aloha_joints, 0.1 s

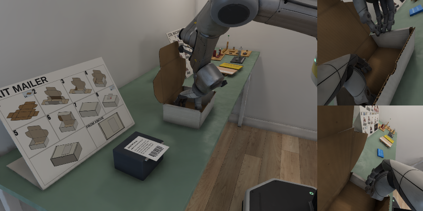R joints 112 24 -123 82 -66 73 -17, 579 -41 875, 9 18 -98, -12 -97 -19, 2, tips 17 42 133, 24 59 133, 6 61 133, -11 66 130. L joints 101 46 -121 108 -140 27 -94, 577 104 798, 1 0 -100, -83 56 -1, 76, tips 11 -4 134, 25 -96 135, 6 -97 135, -12 -98 131. Torso joints 659. Base. Camera 405 978 1282, 30 -84 -45, -94 -33 0
[1.756, 0.809, -2.110, 1.882, -2.443, 0.470, -1.639, 0.73, 0.011, -0.004, 0.134, 0.025, -0.096, 0.135, 0.006, -0.097, 0.135, -0.012, -0.098, 0.131, 1.957, 0.411, -2.149, 1.437, -1.148, 1.282, -0.298, 0.02, 0.017, 0.042, 0.133, 0.024, 0.059, 0.133, 0.006, 0.061, 0.133, -0.011, 0.066, 0.130, 0.659, 0.000, 0.000, 0.000]

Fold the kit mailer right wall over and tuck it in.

[1.734, 0.806, -2.105, 1.873, -2.454, 0.471, -1.633, 0.73, 0.011, -0.005, 0.134, 0.025, -0.097, 0.135, 0.007, -0.097, 0.135, -0.012, -0.098, 0.131, 1.946, 0.402, -2.153, 1.433, -1.153, 1.267, -0.286, 0.17, 0.016, 0.035, 0.135, 0.025, 0.068, 0.135, 0.006, 0.070, 0.137, -0.011, 0.067, 0.131, 0.658, 0.000, 0.000, 0.000]
